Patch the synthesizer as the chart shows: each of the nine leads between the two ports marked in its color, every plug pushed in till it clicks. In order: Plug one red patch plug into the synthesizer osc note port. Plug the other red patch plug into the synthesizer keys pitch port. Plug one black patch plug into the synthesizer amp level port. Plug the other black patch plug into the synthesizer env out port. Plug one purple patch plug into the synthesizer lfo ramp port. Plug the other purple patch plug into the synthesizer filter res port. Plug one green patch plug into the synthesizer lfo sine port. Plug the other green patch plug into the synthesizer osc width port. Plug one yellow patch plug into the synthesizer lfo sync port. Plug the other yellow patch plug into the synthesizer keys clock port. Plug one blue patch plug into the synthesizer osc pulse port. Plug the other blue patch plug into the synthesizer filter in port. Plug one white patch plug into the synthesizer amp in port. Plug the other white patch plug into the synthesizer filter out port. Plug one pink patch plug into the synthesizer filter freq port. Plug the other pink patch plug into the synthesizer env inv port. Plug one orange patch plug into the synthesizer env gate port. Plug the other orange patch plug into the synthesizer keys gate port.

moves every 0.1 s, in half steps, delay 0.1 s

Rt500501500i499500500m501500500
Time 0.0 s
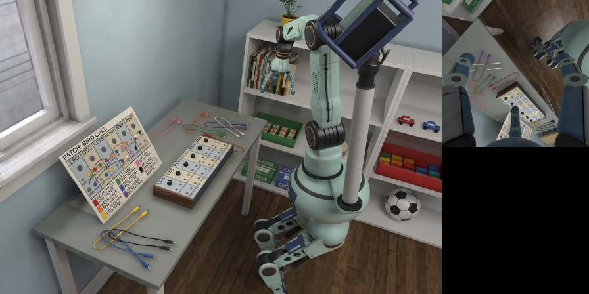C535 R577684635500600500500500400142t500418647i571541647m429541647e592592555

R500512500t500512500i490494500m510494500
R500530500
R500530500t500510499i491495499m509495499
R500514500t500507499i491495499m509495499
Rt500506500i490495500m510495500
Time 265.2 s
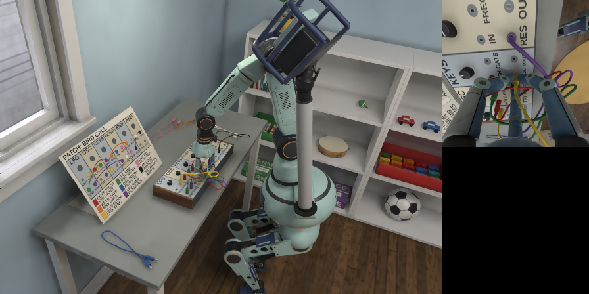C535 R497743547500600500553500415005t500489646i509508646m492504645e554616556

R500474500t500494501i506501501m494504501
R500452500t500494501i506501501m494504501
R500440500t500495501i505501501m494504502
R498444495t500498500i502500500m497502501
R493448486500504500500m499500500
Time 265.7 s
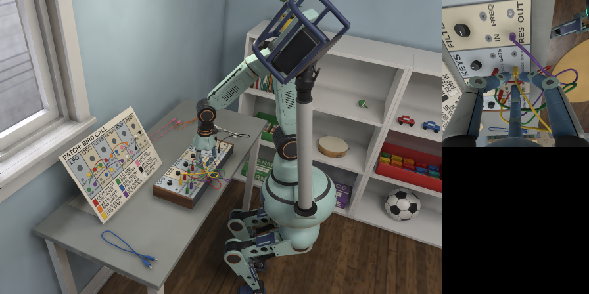C535 R497734547500600500553500415018t500482647i515509647m485509647e561614556

R488436473502516501500t500501500m501499500
R483424460504530500500
R475428437504542500500t500501500
R466446418504550502500
R458468401506558501500
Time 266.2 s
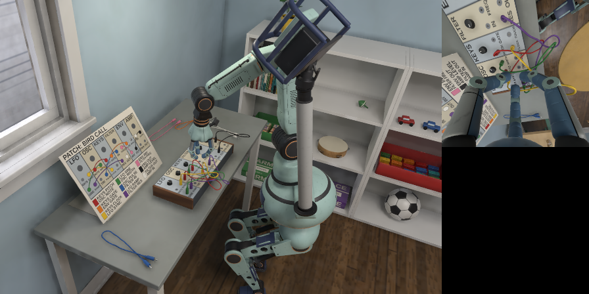C535 R493716538499600502534503406018t500483647i515508647m485508647e567613557

R455486393506564501500
R454498390506570501500
R457502394505574498500
R455504393505576498500
R456504396505576498500
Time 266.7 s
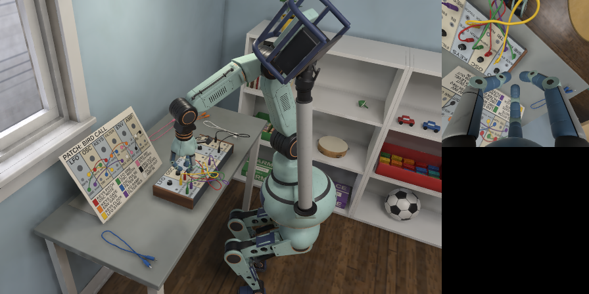C535 R481711510503599510473510404018t500483647i515508647m485508647e548618547

R457502394506578496500
R455502393504578495500
R454504395502578495500
R455504397503576493500
R455512397501572492500
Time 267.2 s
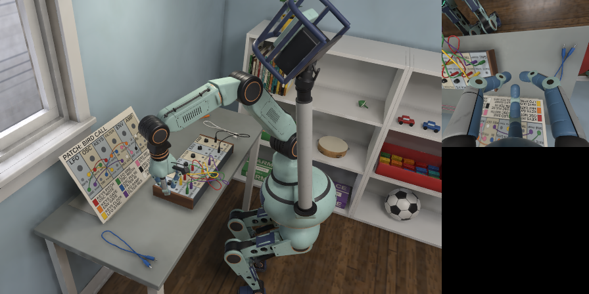C535 R468711479516598509414518453018t500483647i515508647m485508647e528634527

R457528403501568494500
R463554416501566494500
R470578434498560495500
R477592457497552497500
R486596477497542497500
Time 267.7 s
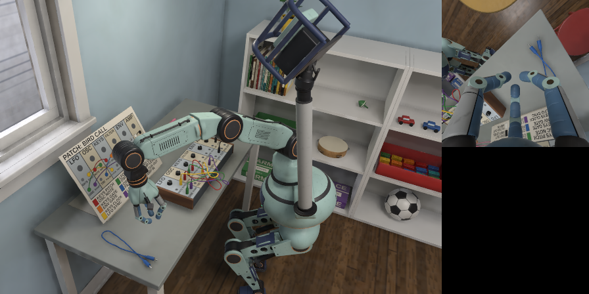C535 R459722457524597500403524505018t500483647i515508647m485508647e513662510

R492582488497528497500
R493564495498516499500
R497542497497508501500
R498526499
R498512499
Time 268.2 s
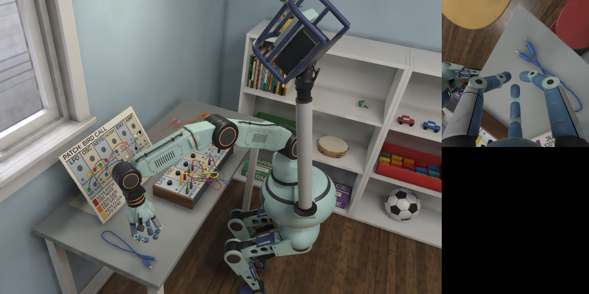C535 R457742453526596492408527528018t500483647i515508647m485508647e510668509

hold
hold
hold
R512514481
R525530463500498500500
R532542453
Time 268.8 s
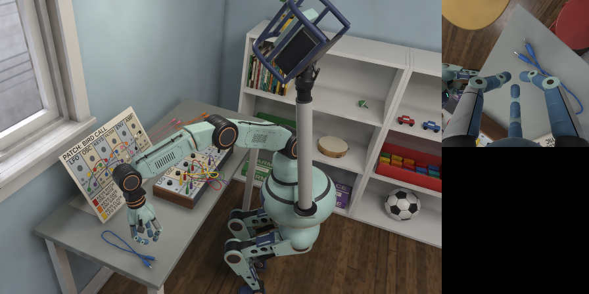C535 R458744451526596492408527528018t500483647i515508647m485508647e510669508

R528548456
R516544474
R506540492
R495524502
R489512506
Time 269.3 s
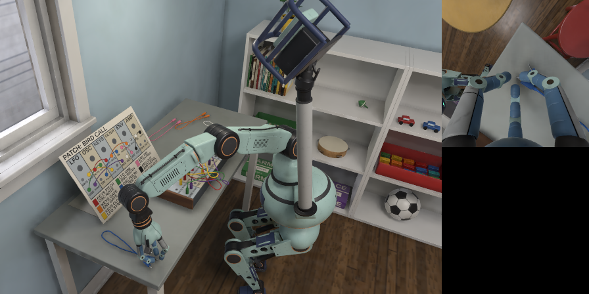C535 R463754443526596493408527527018t500483647i515508647m485508647e511674503

R481504505
R478500506
R478500506
R480500506
R485502504
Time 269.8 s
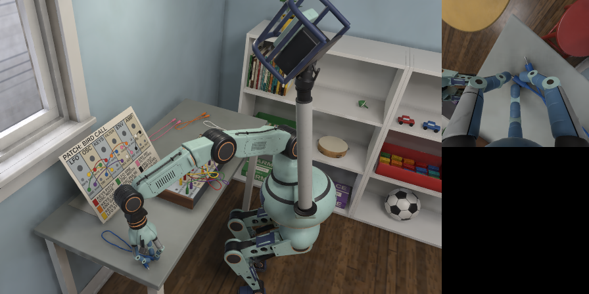C535 R459757444526596492408527527018t500483647i515508647m485508647e509680503

Ri499501500
R497504501
R498508499
hold
R500506500i502502501
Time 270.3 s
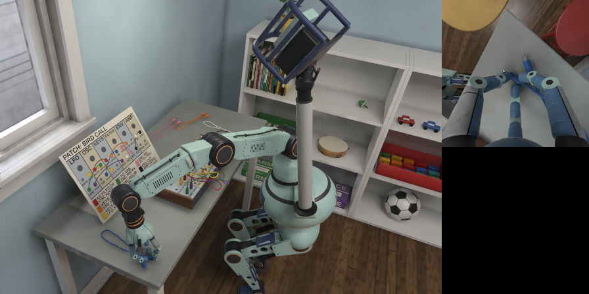C535 R457757445526596492407527527016t500483647i513507646m485508647e508683503

hold
Rt500501500i503503502
hold
Ri504504502
hold
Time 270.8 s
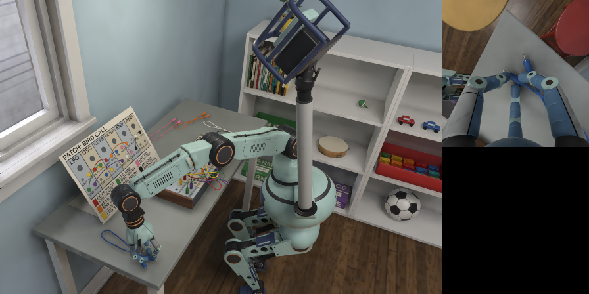C535 R457757445526596492408527527016t500483647i513507646m485508647e508683503

Ri504504502
R503506499
R505506498i504504502
R505508498i505504502
R505508498
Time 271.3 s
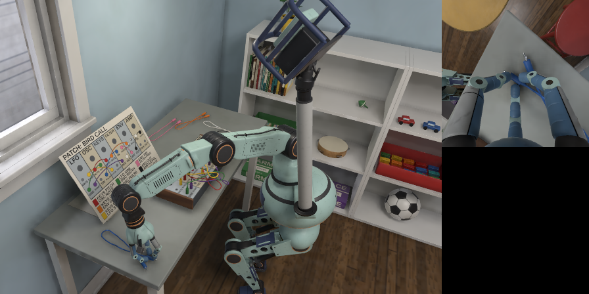C535 R457757445525596492407527527016t500484647i513508646m485508647e508682503

hold
hold
hold
Rt500499500
hold
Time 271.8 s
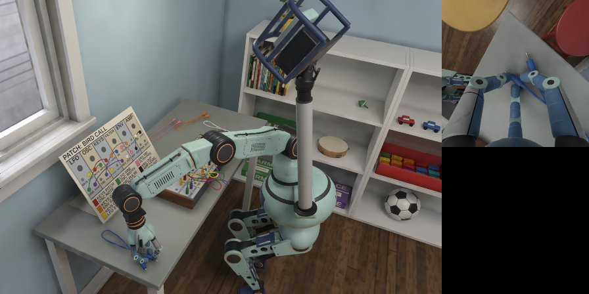C535 R458757445525596492407527527018t500484646i515509647m485508647e508681503

hold
Ri503501502
Ri487492496m513493496
Ri486491495m514492495
Rm514492494
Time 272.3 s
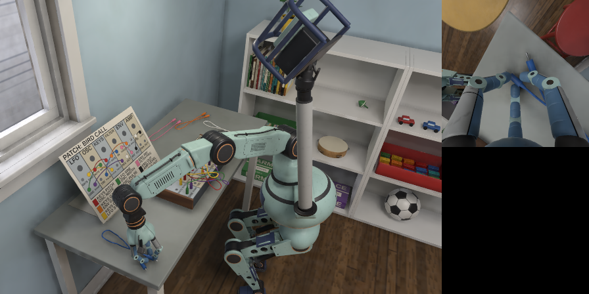C535 R458757445525596492407527527015t500483646i513508647m487507647e508682503

Ri490496495m518492489
hold
Ri489498495m517494490
Rm516494491
Ri488499495
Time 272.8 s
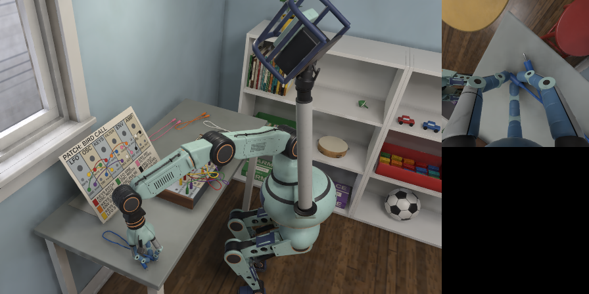C535 R457757445526596492408527527012t500481647i513504647m490503646e508682503

hold
hold
R504484506
R506460511
R509430519500504500500
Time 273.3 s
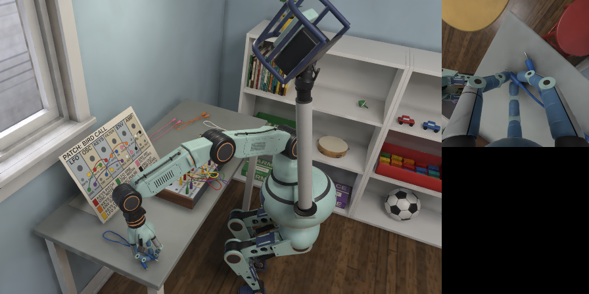C535 R458755445526596492408527527012t500482647i513505647m491502645e509680503

R510412526500510500500i487497494m514498493
R511394531502516501500t500500501i487495494m511502496
R513384536502520501500t500501500m507506499
R518382545501524503500i488492493m505508500
R523392558502526505500i488491493m505508500
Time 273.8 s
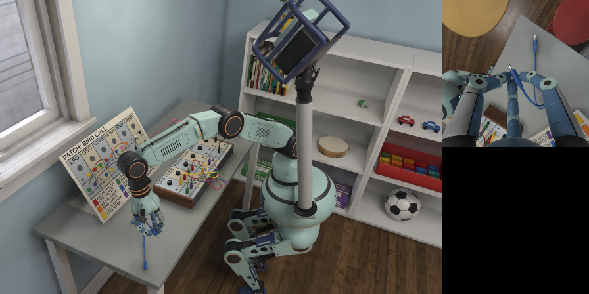C535 R461728453523597489412525539010t500483647i514508648m494498643e514659511

R531416579506526507500
R535440598509528510500
R541468610511530514500
R545486616516530518500
R545496616521530522500
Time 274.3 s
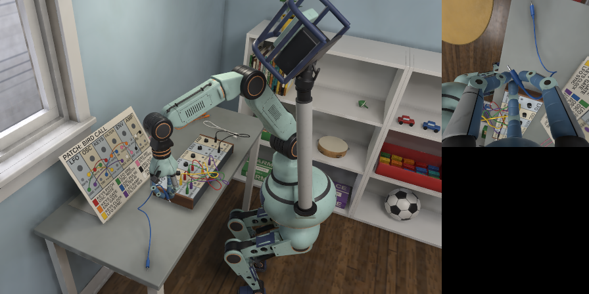C535 R469712475511599490422515561010t500483647i514507648m493499644e531631531

R545498616526532526500
R544500613531530529500
R544500613535528529500
R545502611542528529500
R544508613546528529500
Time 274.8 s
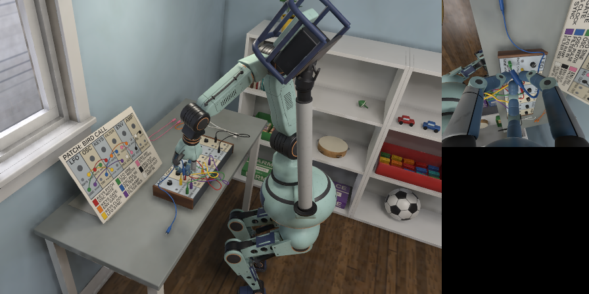C535 R483711511485597518446477581010t500483647i514507648m493500644e552617548

R541526605548524530500
R537546595548522525500
R527568568541518520500
R517584547537514516500
R507578523524508510500
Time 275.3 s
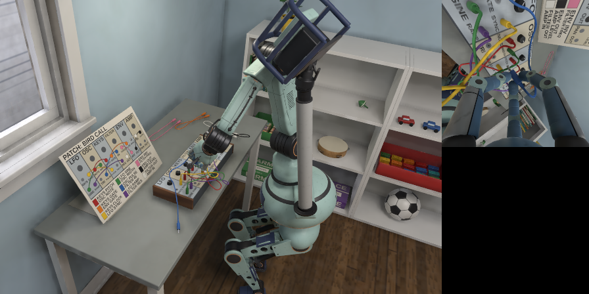C535 R492723537472577558472436571011t500483647i514507648m493500644e555616549

R504564511511504505500
R503542503
R501528503
R499516502
R499508502
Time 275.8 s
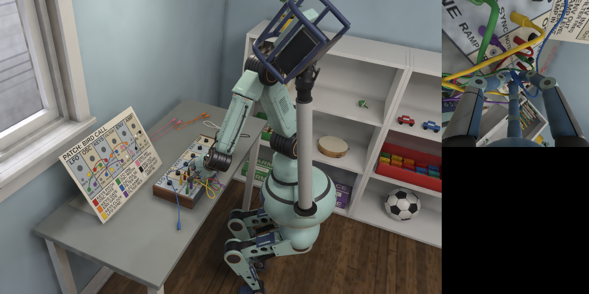C535 R493735539471571565476429566011t500483647i514507648m493500644e544621539

hold
hold
hold
R500490500502500496500
R500478500503500493500
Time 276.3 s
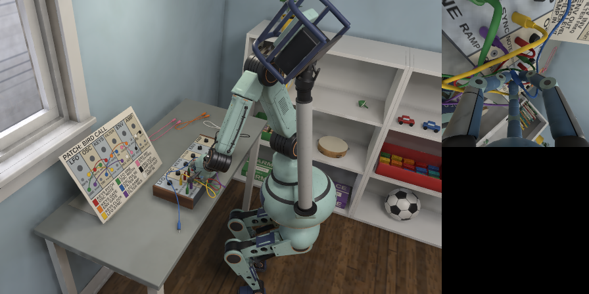C535 R493736539472571565476429566011t500483647i514507648m493500644e543622538

R500464500505500489500
R501456498505500483500
R503460497505500483500
R503470499505500489500
R503480499505500493500
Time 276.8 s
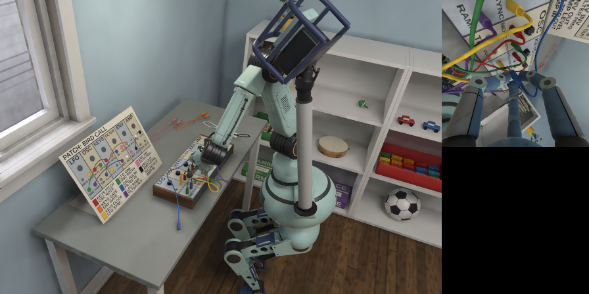C535 R494726539480571568467430564011t500483647i514506648m493500644e547620541

R503488499
R500492500
R500496500501502498500
hold
R500500500
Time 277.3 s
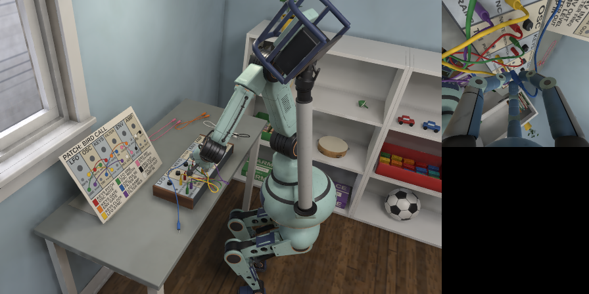C535 R495723539483570569465430562011t500483647i514506648m493500645e547619542

hold
hold
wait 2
R501506503
R502514505
R501524507
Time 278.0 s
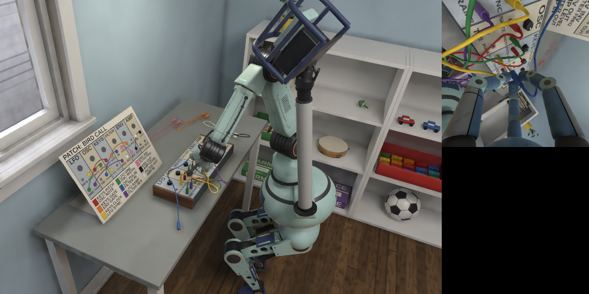C535 R495724539483570569465430563011t500483647i514506648m493500645e547619542

R500530509
R501536507501498498500
R502538501
R500532496501500498500
R498524495
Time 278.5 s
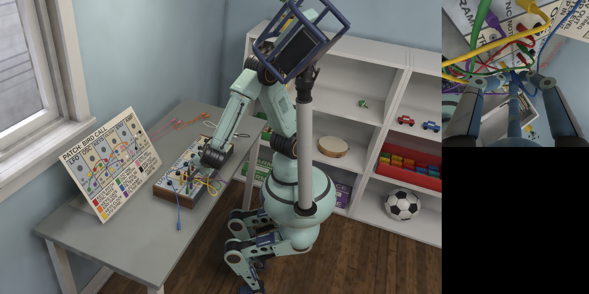C535 R495732541483570569464430562011t500483647i514506648m493500645e543622539

R496514494
R496508494
R498504495
hold
hold
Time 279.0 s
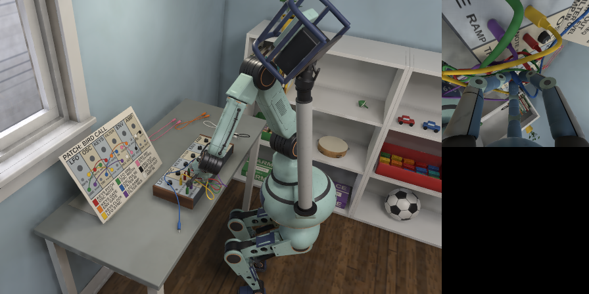C535 R494736539484570570464430562011t500483647i514506648m492501645e540624536

hold
hold
hold
hold
hold
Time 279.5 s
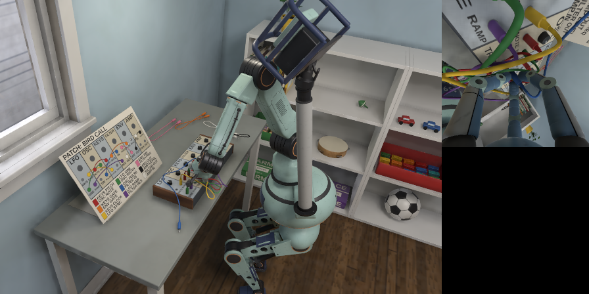C535 R494736539484570570464430562011t500483647i514506648m492502645e540624536

hold
hold
hold
hold
hold
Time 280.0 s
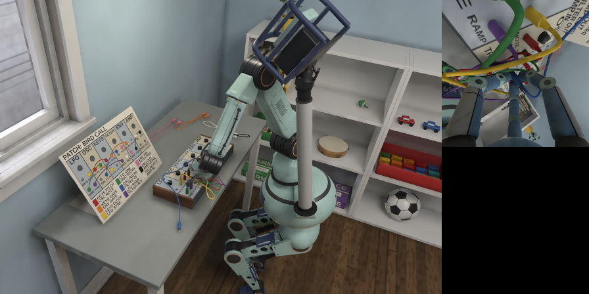C535 R494736539484570570464430562011t500483647i514506648m492502645e540624536

hold
hold
R501508498498500505500
R502514496496500509500
R503514499
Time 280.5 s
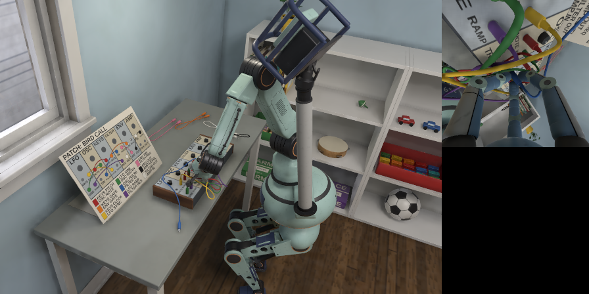C535 R494736539483570569465430562011t500483647i514506648m492502645e540624536

R502512501499500502500
R500510500
R498510499
hold
R500504500
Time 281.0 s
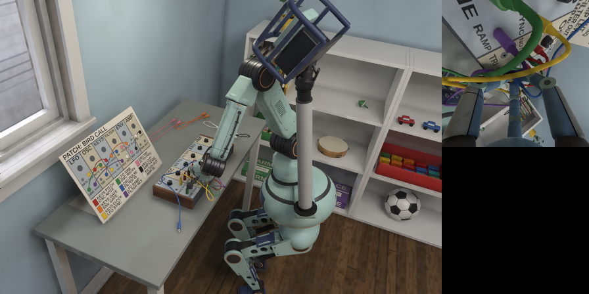C535 R494740539481570568467430563011t500483647i514506648m491503646e539625535

hold
hold
hold
hold
hold
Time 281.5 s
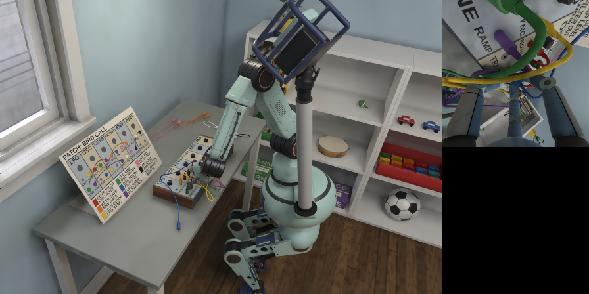C535 R494740539480570568467430563011t500483647i514506648m491503646e538625534

Rm509501496
hold
hold
R500504500
R500506500
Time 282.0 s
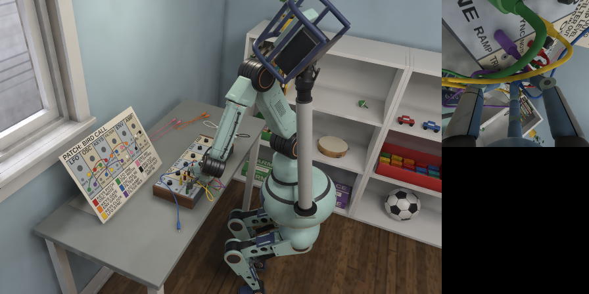C535 R494740539480570568467430563011t500483647i514506648m491503646e538625534

R503506499
R503508499
R500508500
R500506500
R500506500
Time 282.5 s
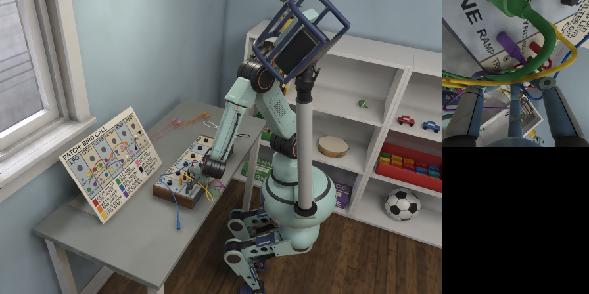C535 R494741539480570568467429563011t500484646i513505647m490505646e538626534

hold
hold
hold
hold
R501504498
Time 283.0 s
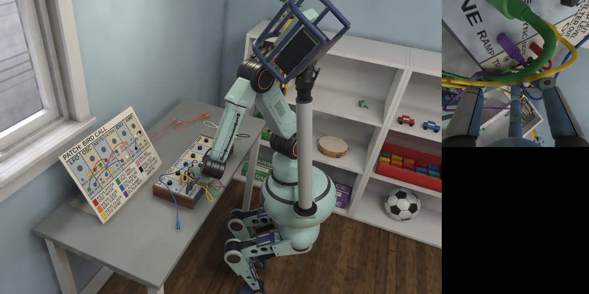C535 R494741538480570568467429563012t500484646i513506647m490506646e538626534

hold
R501506498
R501508498
R501510498
hold
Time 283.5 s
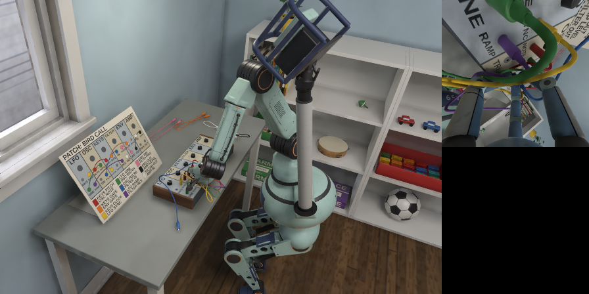C535 R494742538480570568467429563011t500485646i513505647m490506646e537626533

R502506501
hold
hold
hold
hold
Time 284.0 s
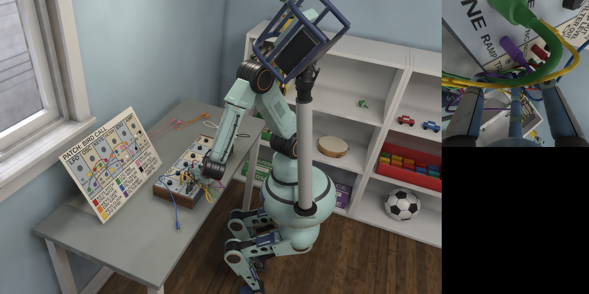C535 R494742538480570568467429563011t500486646i513505647m490507646e537626533

R499504502492506499500t500493501i505506499m491504500
R498502504478514499500t500492501i506507499m489505500
R497498507461526500500t500491502i507507499m489505500
R496492509444538499500t500490503
R493490510433544499500t500491503i504504501m494502501
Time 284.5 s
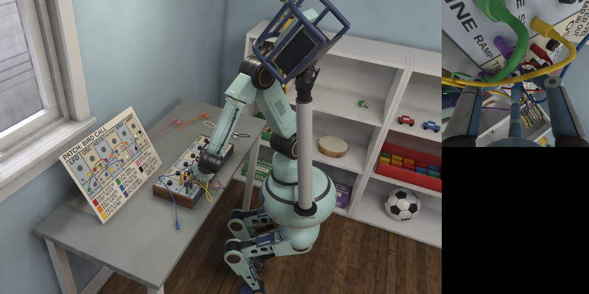C535 R494742538487580558475440576021t500483645i517510645m483511646e540623539

R493490512431546498500t500501500i499500500m501498500
R495492511439540500500t500512495i490494496m511492495
R493492510449532502500t500520491i481489490m520487489
R495496507469522502500i483491490
R498498504483512499500t500506498i491496496m508495496
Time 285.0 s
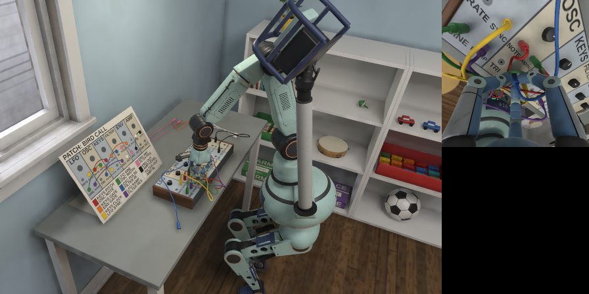C535 R493740539500600508509492599008t500488643i511505642m490506642e552617553

Rt500500501i499501501m501500501
R501500503497502501500t500496503i504505504m495503504
hold
hold
Ri502504502
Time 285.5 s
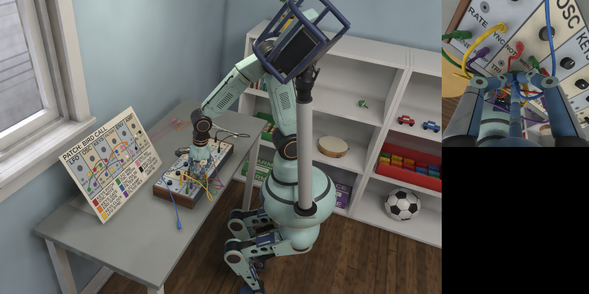C535 R493740539500600500514500599013t500485645i513505645m487508645e553616554

Rm498501501
hold
hold
hold
hold
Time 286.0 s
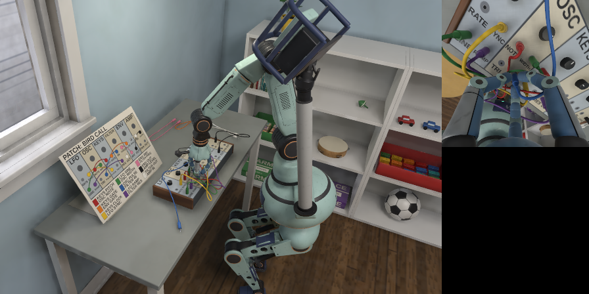C535 R493740539500600500514500599015t500485646i514505646m485509646e553616554

hold
hold
hold
hold
hold
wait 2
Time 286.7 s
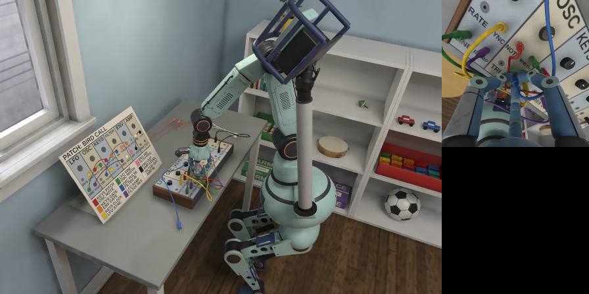C535 R493740539500600500514500599016t500485646i514506646m485509646e553616554

hold
hold
hold
Rt500505498i495499497m506497497
R502502501t500513494i485494491m515491491
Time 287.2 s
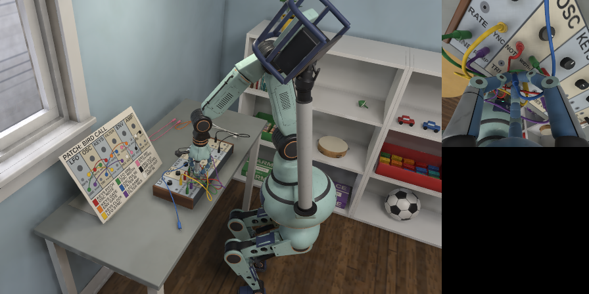C535 R493740539500600500514500599015t500485646i514506646m485509646e553616554

Rt500519489i477489484m523486484
Rt500518489i477490484m523486483
hold
Rm522487484
Ri478491485
R500500500
R501506498
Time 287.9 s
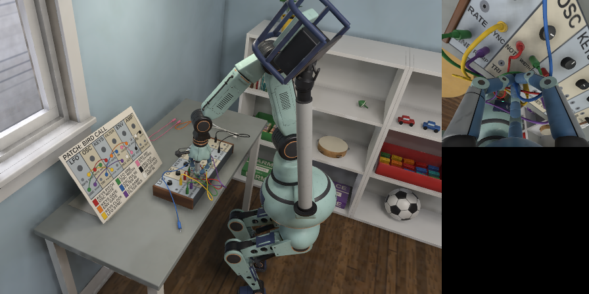C535 R493740539500600500514500599005t500490644i510502643m490506644e553616554

R501510498
R501514498
R502520496
R502522496
R503522499
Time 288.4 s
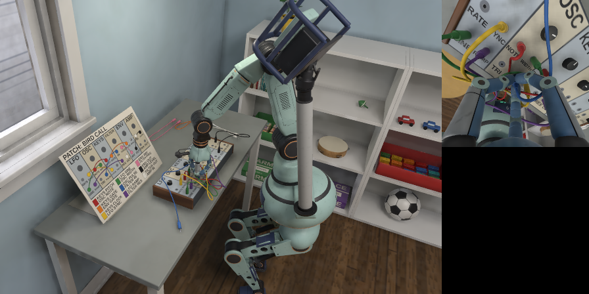C535 R493742539500600500515500599005t500491643i510502642m490507643e552617554

hold
hold
R500510500
R500506500
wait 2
R501504498t500516491
R501502498t500511494i484494491m516490490
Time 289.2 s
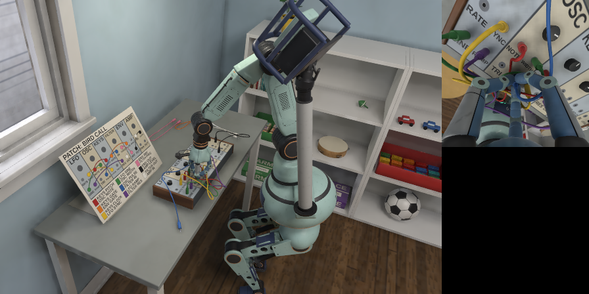C535 R493743539500600501514500599005t500490643i510502642m490507643e551617554

R500492500t500501500i495501499m505496498
R502478501t500494503i503506504m496501503
R500456500t500493503i504506504m495502503
R501440498t500493502i504507503
R501444494t500497501i504505502
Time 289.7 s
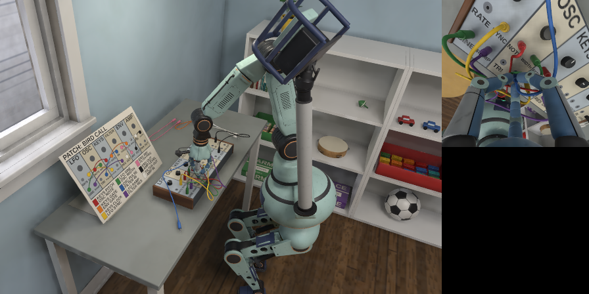C535 R494737539500600500515500599012t500485646i512506646m487507646e555616555

R497446486498498499500m499500500
R494436473496494498500t500501500i501501500
R492422457494490499500i499499499
R489430434491486500500
R486444413489482500500
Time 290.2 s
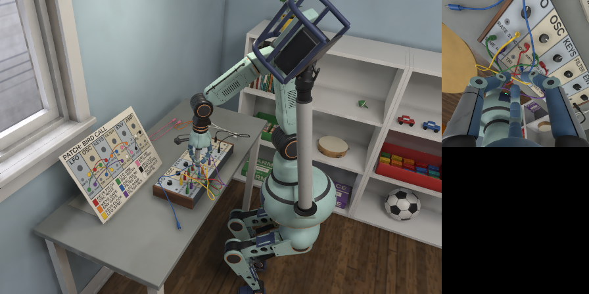C535 R493720533500600498510502599019t500483647i515510647m485508647e564613557

R481468398487478499500
R481488393485476500500i500499500
R481508389483476499500
R481524393484476497500
R484552408486476498500
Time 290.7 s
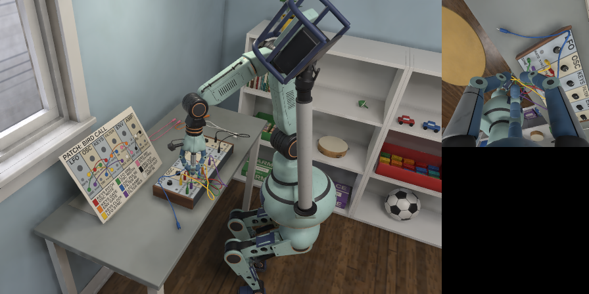C535 R488712506501599486490514599018t500483647i515509647m485508647e557615553

R487578425486478498500
R492592453486482496500
R494598473488486497500
R497586488492492499500
R499568493496494500500
